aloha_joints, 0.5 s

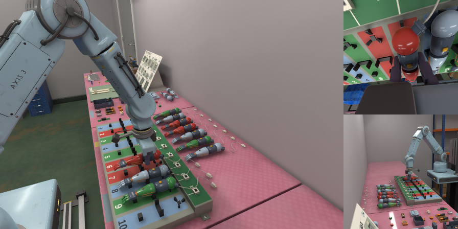R joints -27 39 -2 114 -5 33 14, 473 197 44, -3 -1 -100, 1 -100 1, 31. Torso joints 513. Base. Camera 347 -388 492, 34 83 -44, 92 -39 -3
[-0.475, 0.679, -0.041, 1.998, -0.089, 0.575, 0.239, 0.43, 0.513, 0.000, 0.000, 0.000]

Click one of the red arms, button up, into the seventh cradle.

[-0.471, 0.753, -0.035, 1.992, -0.065, 0.497, 0.257, 0.01, 0.512, 0.000, 0.000, 0.000]
